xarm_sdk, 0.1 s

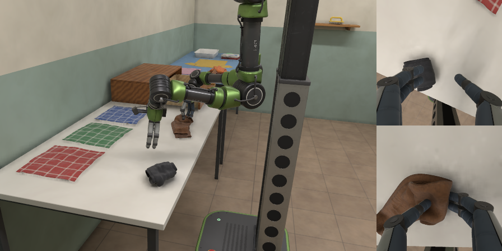R 390 -256 23, 7 22 -97, -30 -93 -23, 31, tips 0 -24 145, 12 24 146, -12 24 146. L 396 332 137, 13 5 -99, 36 -93 0, 59, tips 0 39 146, 12 -38 147, -12 -38 146. Base. Camera 30 1386 642, 19 -91 -37, -98 -22 3
right.set_servo_cartesian([389.8, -255.9, 22.7, -166.5, 0.0, -17.9])
right.set_gripper_position(211)
right.move_thumb(0.0, -24.4, 144.6)
right.move_index(11.5, 24.2, 145.8)
right.move_middle(-11.5, 23.9, 145.9)
left.set_servo_cartesian([395.7, 332.2, 136.5, -180.0, -8.1, 21.3])
left.set_gripper_position(401)
left.move_thumb(0.0, 38.9, 145.7)
left.move_index(11.5, -37.8, 147.0)
left.move_middle(-11.5, -37.5, 146.5)
base.move(0.0, 0.0, 0.0)

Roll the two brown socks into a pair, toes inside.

right.set_servo_cartesian([390.9, -252.5, 22.2, -165.0, 0.0, -17.9])
right.set_gripper_position(0)
right.move_thumb(0.0, 4.3, 131.4)
right.move_index(11.5, 1.3, 137.3)
right.move_middle(-11.5, 1.0, 137.4)
left.set_servo_cartesian([395.8, 332.0, 136.6, -180.0, -8.1, 21.3])
left.move_thumb(0.0, 38.6, 145.7)
left.move_index(11.5, -38.2, 147.0)
left.move_middle(-11.5, -37.9, 146.5)
base.move(0.0, 0.2, 0.0)
